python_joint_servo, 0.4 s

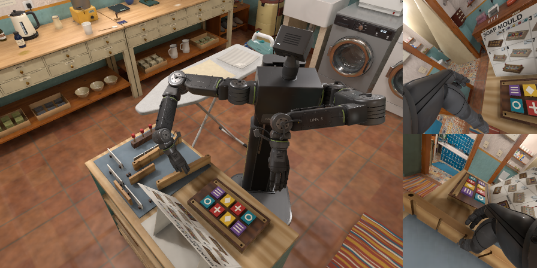R joints 97 114 -121 106 122 -54 -62, 276 -455 894, -14 16 -98, 77 63 0, 30, tips 13 18 104, 20 60 105, 5 61 105, -8 34 55, -18 33 50. L joints 118 5 -100 96 80 -80 93, 489 -91 1141, 0 0 -100, -100 0 0, 81, tips 13 10 103, 18 -89 104, 3 -90 105, -11 -90 102, -24 -88 86. Torso joints 752. Base. Camera 1101 -272 1936, -71 -8 -70, -9 100 -2
right.servo_j([1.691, 1.996, -2.120, 1.856, 2.124, -0.935, -1.086])
right.gripper.move(0.030)
right.move_thumb(0.013, 0.018, 0.104)
right.move_index(0.020, 0.060, 0.105)
right.move_middle(0.005, 0.061, 0.105)
right.move_ring(-0.008, 0.034, 0.055)
right.move_little(-0.018, 0.033, 0.050)
left.servo_j([2.065, 0.093, -1.752, 1.679, 1.397, -1.396, 1.616])
left.gripper.move(0.081)
left.move_thumb(0.013, 0.010, 0.103)
left.move_index(0.018, -0.089, 0.104)
left.move_middle(0.003, -0.090, 0.105)
left.move_ring(-0.011, -0.090, 0.102)
left.move_little(-0.024, -0.088, 0.086)
torso.move(0.752)
base.move(0.000, 0.000, 0.000)

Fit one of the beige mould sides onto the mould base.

right.servo_j([1.700, 1.973, -2.180, 1.829, 2.142, -0.892, -1.127])
right.move_index(0.020, 0.061, 0.105)
right.move_ring(-0.009, 0.033, 0.056)
right.move_little(-0.017, 0.033, 0.050)
left.servo_j([2.065, 0.093, -1.752, 1.680, 1.397, -1.396, 1.616])
